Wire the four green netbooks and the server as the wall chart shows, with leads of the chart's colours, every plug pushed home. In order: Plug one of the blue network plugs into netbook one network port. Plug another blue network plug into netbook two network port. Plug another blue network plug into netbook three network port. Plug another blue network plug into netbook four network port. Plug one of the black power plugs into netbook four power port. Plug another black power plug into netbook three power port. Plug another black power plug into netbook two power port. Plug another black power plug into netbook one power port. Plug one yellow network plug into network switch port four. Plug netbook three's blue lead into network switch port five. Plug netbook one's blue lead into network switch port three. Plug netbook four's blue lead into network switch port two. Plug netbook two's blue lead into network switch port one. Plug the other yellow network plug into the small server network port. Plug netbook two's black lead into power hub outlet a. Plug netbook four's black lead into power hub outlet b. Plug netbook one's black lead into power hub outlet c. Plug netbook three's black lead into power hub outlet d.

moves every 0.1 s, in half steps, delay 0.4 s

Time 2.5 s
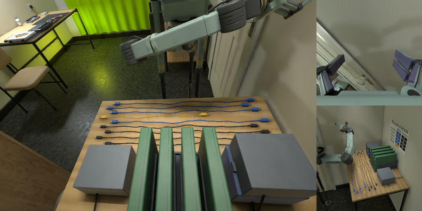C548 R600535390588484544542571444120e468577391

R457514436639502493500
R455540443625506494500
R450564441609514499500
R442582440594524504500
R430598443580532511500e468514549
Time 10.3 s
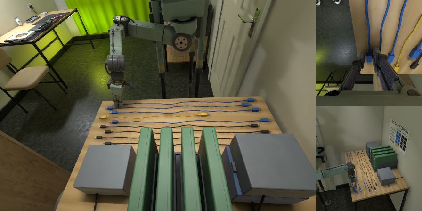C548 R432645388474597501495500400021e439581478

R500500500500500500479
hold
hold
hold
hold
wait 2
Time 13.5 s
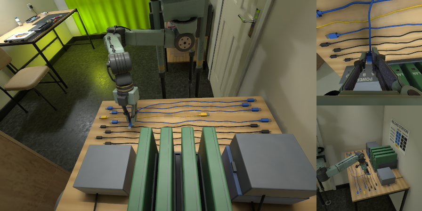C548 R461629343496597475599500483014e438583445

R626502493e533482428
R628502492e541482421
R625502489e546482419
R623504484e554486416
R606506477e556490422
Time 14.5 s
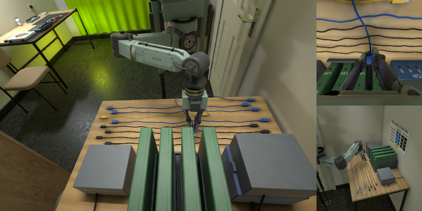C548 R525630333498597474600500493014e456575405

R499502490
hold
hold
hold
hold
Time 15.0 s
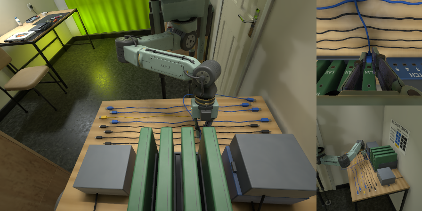C548 R530633325498597474600500493014e460577398

R499500496
R499500490
R500500487
R500500487
R499500490
R499500490
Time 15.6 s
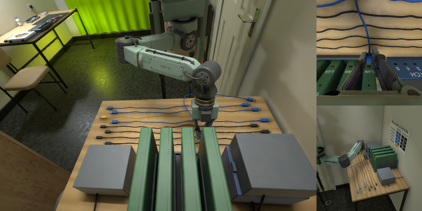C548 R529633325498596474600500493014e461578398

R501500489
R501500489
R498500488
R498500488
R497502486
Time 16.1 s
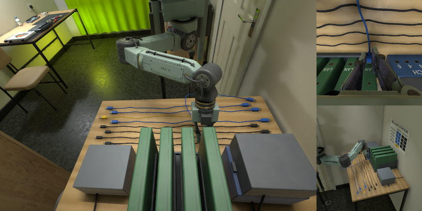C548 R529633322498596474600500493014e462578397

R497502486e505496496
R497502486e507494496
R499502484
R498502482498500501500
hold
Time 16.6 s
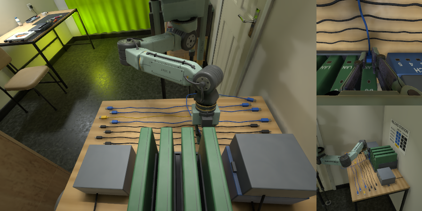C548 R529633319499597474600500494014e463579395

hold
R499502496
R499502503
R499502504
hold
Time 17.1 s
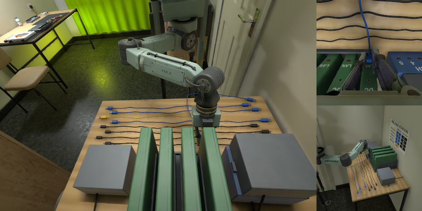C548 R529633318498597475600500494014e464578394

hold
R500500500500500500500
hold
hold
hold
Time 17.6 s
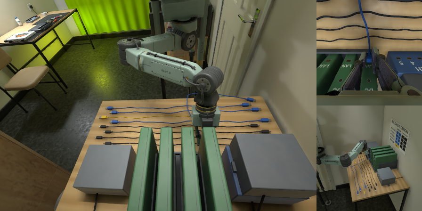C548 R529633318498596473600500494014e463578395

R500500500500500500510
R500500500500500500507
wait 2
R499494503
R499480509502502499500
R487466519502506499500
R458458539500518500500
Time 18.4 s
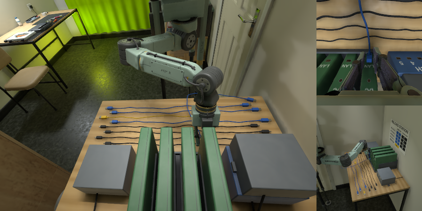C548 R529633318498596473600500494021e463578395

R427460559500530500500e456470563
R403472569500540500500e447470581
R393486570503546501500e447478588
R388494568502548499500e450488591
R383498567502550499500e454494594
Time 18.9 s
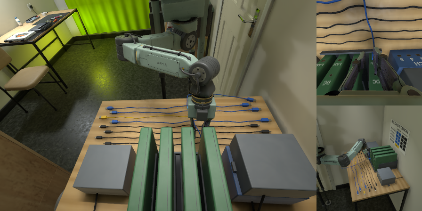C548 R523626324496596474599500485021e461575399

R385500564503548501500e463492591
R386500564503548501500e469492591
R386500562500550500500e474496591
R388500561500548500500e479500587
R385502564503550501500e485498585
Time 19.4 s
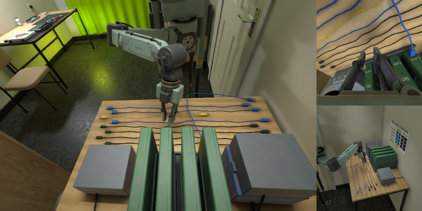C548 R495623342486596478585499447021e447571422

R386502564503548501500e492496581
R385500564503550501500e495498578
R385500564500550500500e498500575
R386500564500548500500e502498567
R390500561501546502500e503500558
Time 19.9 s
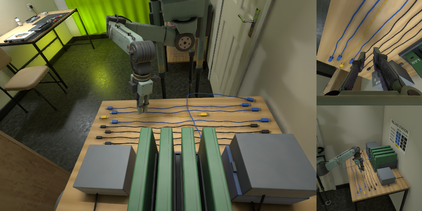C548 R466623358478597486554500416021e441570446

R399500557501544502500e505498547
R415500550501538502500
R438500536501526502500
R461500522500516500500
R477500512500510500500
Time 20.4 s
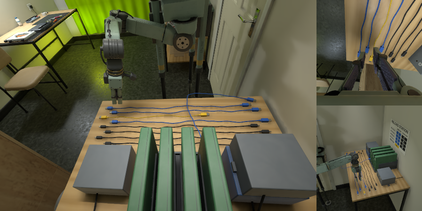C548 R436623375475597496513500401021e440570465

R485500507501506502500
hold
R498500501
hold
hold
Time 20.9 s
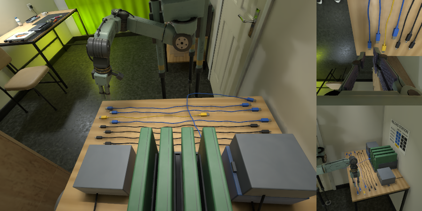C548 R424623382474597501494500400021e441571471

R499516498
R499534498
R497556499501500497500e493522498
R497566497e492524496
R499568498
R499558498
R500542500
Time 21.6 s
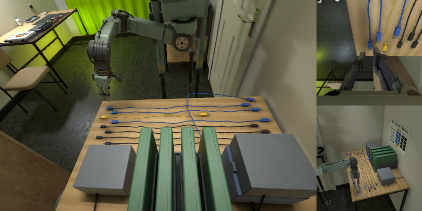C548 R423627382474596502494500400021e440573471

R500528500
R500518500
R500510500
R500504500
hold
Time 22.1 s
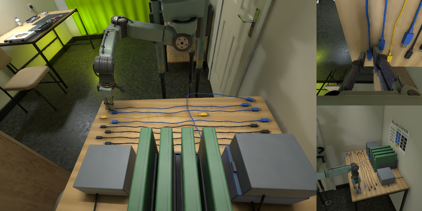C548 R423642382475597502494501400021e438579471

hold
R500500500500500500479
hold
hold
hold
hold
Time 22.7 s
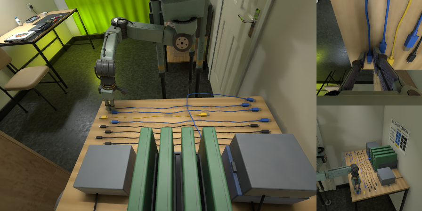C548 R423644382475597502494500400021e438581471

hold
hold
hold
R500492500
R502476499
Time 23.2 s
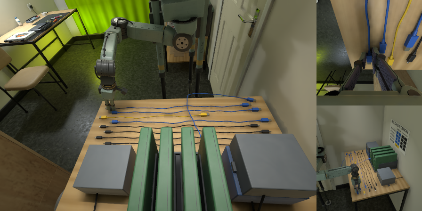C548 R423645382475597502494500400014e438581471

R505456496500492500500e505476503
R509438489500480500500e508468504
R510442480500466500500e506476498
R512462473500454500500e502492499
R513482468500448500500e498506494
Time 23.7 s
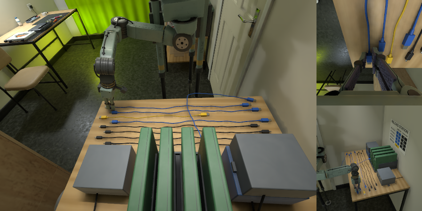C548 R423641381475597502494500400014e438580471

R512490466500448500500e496512495
R512492466500448500500e496512493
R514492466498446501500e496514493
R519492462498446501500e496512489
R525494456499448498500e495512479
